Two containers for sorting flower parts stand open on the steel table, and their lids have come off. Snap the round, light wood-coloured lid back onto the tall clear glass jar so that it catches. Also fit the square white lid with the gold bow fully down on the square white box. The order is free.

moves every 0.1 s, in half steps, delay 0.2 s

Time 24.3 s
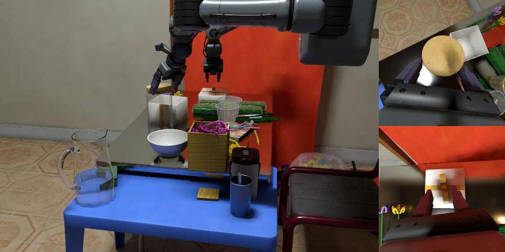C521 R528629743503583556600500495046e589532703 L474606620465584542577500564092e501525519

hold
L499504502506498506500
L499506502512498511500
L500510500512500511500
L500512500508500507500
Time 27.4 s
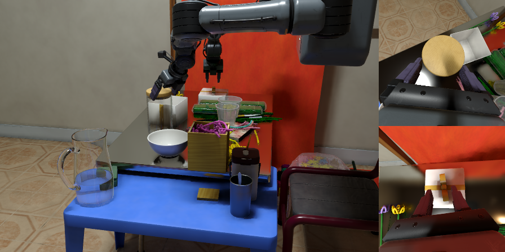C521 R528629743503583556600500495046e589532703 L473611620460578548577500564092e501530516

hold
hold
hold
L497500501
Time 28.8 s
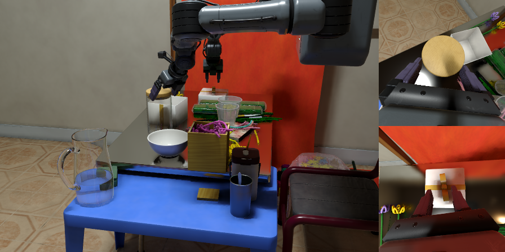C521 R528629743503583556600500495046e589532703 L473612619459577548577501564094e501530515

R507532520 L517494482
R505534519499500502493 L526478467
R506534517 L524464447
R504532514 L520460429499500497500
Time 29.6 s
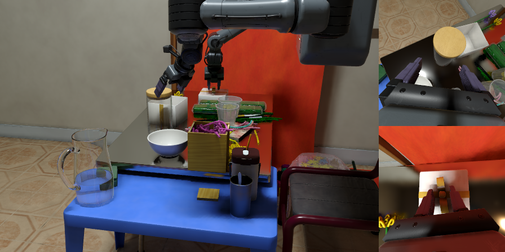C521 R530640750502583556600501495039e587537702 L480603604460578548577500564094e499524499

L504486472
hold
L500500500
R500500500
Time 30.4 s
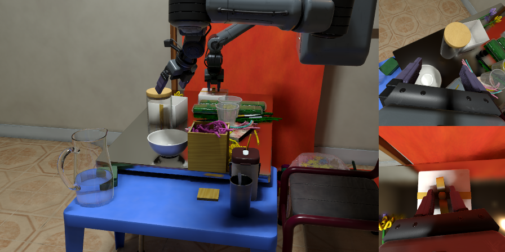C521 R530642750502583556600501495039e586538702 L482597592461579548577500564094e500519487

R499500502500500500493
R500500500500500500493
R500500500500500500493
R500500500500500500493
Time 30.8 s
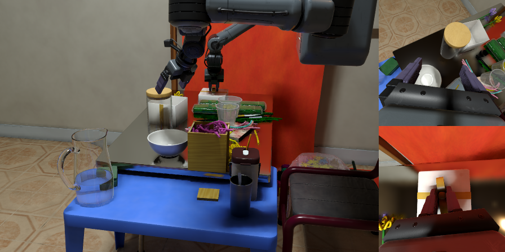C521 R530642750502583556600501495025e586538702 L482597592461579548577500564094e500519487

R500500500500500500493
hold
R500500500500500500493
hold
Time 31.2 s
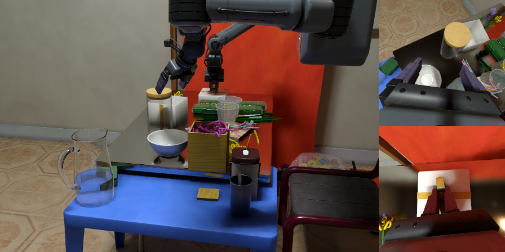C521 R530642750502583556600501495017e586538702 L482597592461579548577500564094e500519487

hold
R499476497500498500500
R494450490500496500500
R478438469500486500500
R464440447501474503500
R455448430501468503500
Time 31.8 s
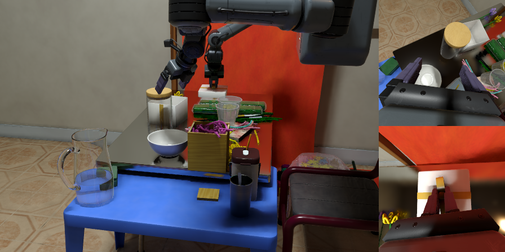C521 R529635748500583556600501498017e589535703 L482597592461579548577500564094e500519487

R453456425501466503500
R449458425501464503500
R450460426501464503500
R450460426501466503500
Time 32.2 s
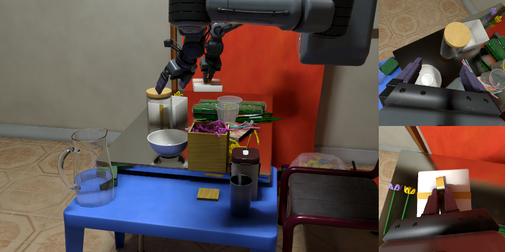C521 R519624733485582555597503523017e594531704 L482597591461579548577500564094e500519487

R451462424501466503500e496488500
R451466421501466503500e489488498
R452472422501466503500e488490500
R451478424501464503500
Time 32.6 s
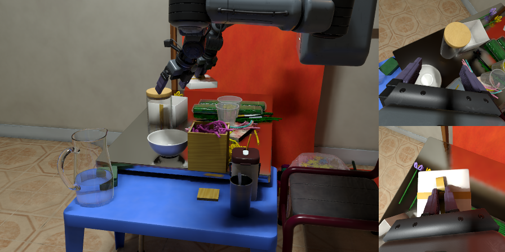C521 R508615716469581550588504548017e595529704 L482597592461579548577500564094e500519487

R452482422501464503500
R452486422500464504500
R452490422500464504500
R453494420501466503500
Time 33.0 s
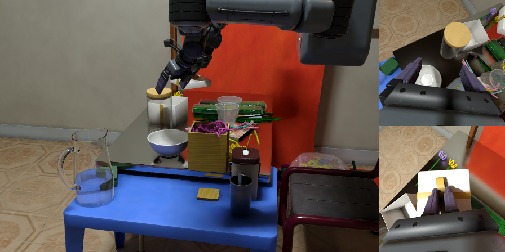C521 R498610699455580540572505569017e592527704 L482597592461579548577500564094e500519487

R453496420501466503500
R452498419499464502500e467498490
R453500420499464502500e466498492
R454500423500466504500e467500490
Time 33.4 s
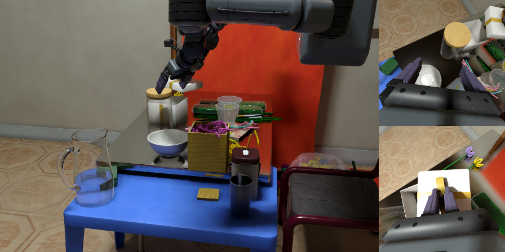C521 R488609681445579527551506586017e586528703 L482597592461579548577500564094e500519487

R458504425500466504500
R467512442501474503500
R480522463501484503500
R492518482499492502500
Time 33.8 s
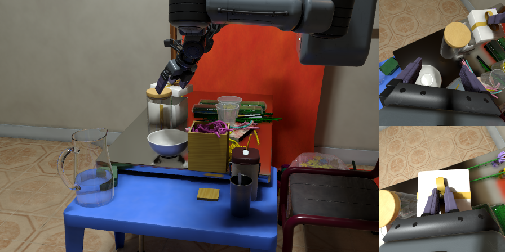C521 R478610665438578512527507596017e578528700 L482597592461579548577500564094e500519487

hold
hold
hold
R499508502
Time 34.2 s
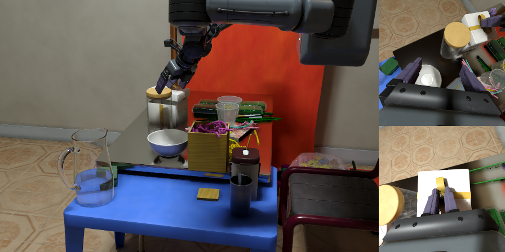C521 R476613661437577509522507597017e576530699 L482597592461579548577500564094e500519487

R499516502
R502518501
R500514500
R497508498
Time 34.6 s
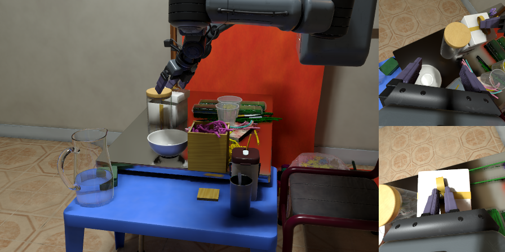C521 R476615662437577509523507597017e575531699 L482597592461579548577500564094e500519487

R490504497
R489502496
R491502495501500498500
R493504496503500495500
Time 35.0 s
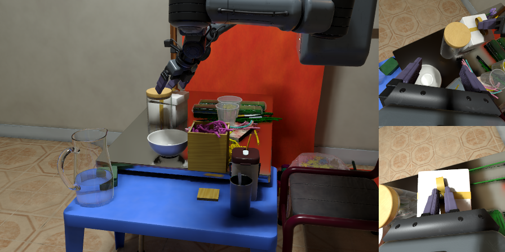C521 R475617661437577509523507597017e574532698 L482597592461579548577500564094e500519487

R492508498505500491500
R492512498504502489500
R493512496504502489500
R497512498504500493500
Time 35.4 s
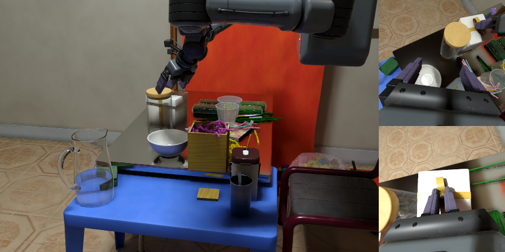C521 R473618660441580511523504597017e570532696 L482597592461579548577500564094e500519487

R502512501
R503510502
hold
R500500500
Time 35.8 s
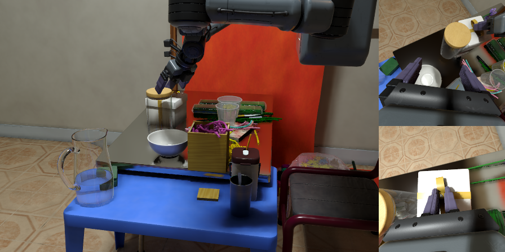C521 R473621660444582513523501597017e566532694 L482597592461579548577500564094e500519487

hold
hold
hold
R500508500
R500516500
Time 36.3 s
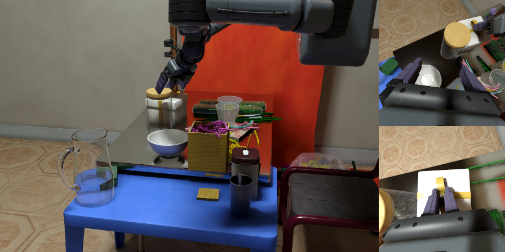C521 R473621660444582513523501597017e566532694 L482597592461579548577500564094e500519487

R500516500
R500512500
R499510502
R500508500
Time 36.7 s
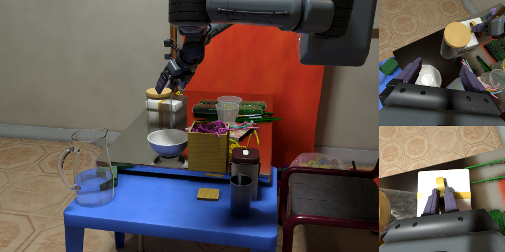C521 R473624660444582513523501597017e566534694 L482597592461579548577500564094e500519487

R502508501
R502506501
hold
hold
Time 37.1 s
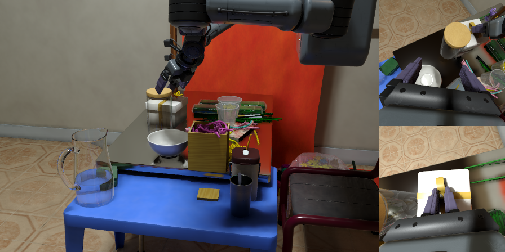C521 R473625660444582513523501597017e565534694 L482597592461579548577500564094e500519487

R502506501500500500525
hold
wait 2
R500500500500500500500
R500500500
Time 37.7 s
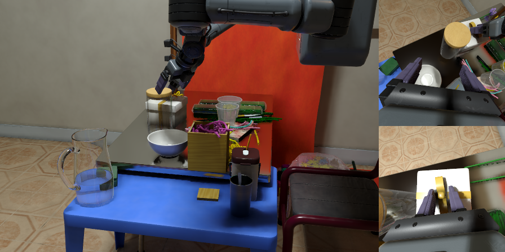C521 R473625660444582513523501597041e565534694 L482597592461579548577500564094e500519487

R503490499
R511472497
R521456500
R532450505501500503500
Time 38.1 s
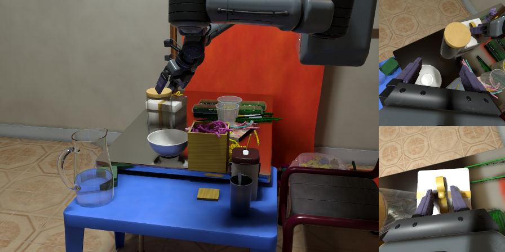C521 R473624660444582513523501597042e566534694 L482597592461579548577500564094e500519487

R548454516502498504500
R564466530501498505500e577480535
R564476532501500505500
R552482525501500505500
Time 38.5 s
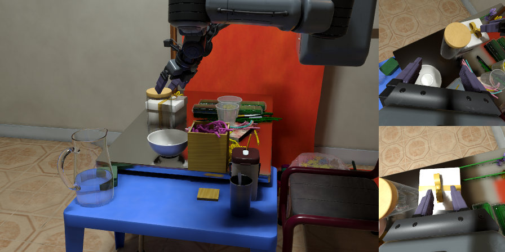C521 R482614662442581513523500597042e574530698 L481597592461579548577500564094e500519487

R530488515502498504500
R512496507
hold
hold
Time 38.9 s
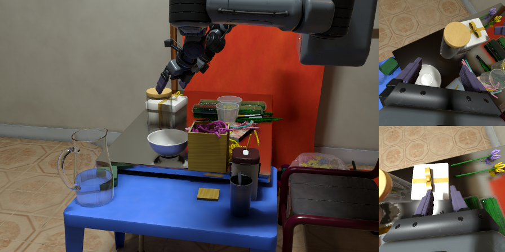C521 R492610667440579514522500598042e588528703 L482597592461579548577500564094e500519487

hold
hold
hold
hold
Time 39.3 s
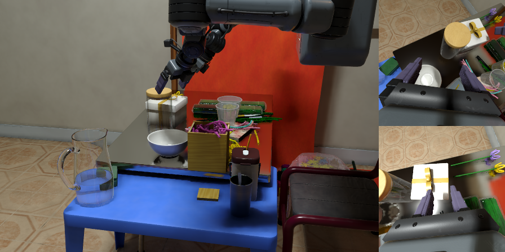C521 R492610667440579514522500598042e589528703 L482597592461579548577500564094e500519487

hold
hold
hold
hold
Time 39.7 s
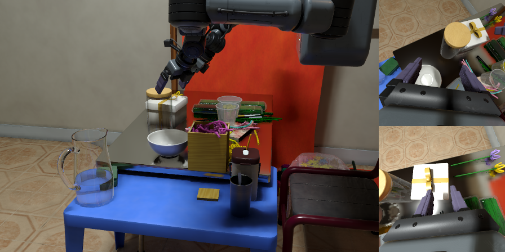C521 R492610667440579514522500598042e589528703 L482597592461579548577500564094e500519487

hold
hold
hold
hold
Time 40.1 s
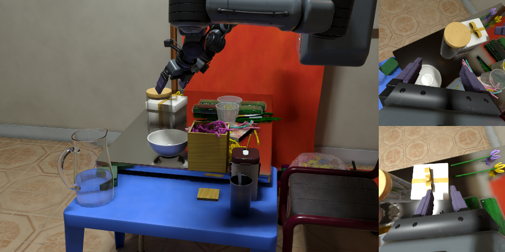C521 R492610667440579514522500598042e589528703 L482597592461579548577500564094e500519487

done
